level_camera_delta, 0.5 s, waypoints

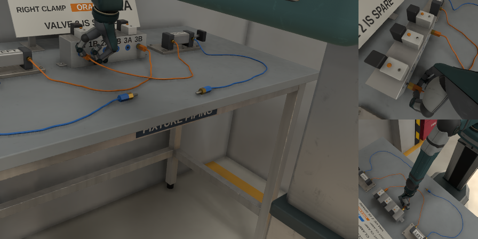R -224 327 995, -67 73 -8, 62 62 47, 5, tips 18 32 107, 19 59 108, 6 45 62. Camera 358, 4 43 90, 100 -9 0

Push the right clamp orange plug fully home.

R498500501500500500505t500497499i499504500m500499505
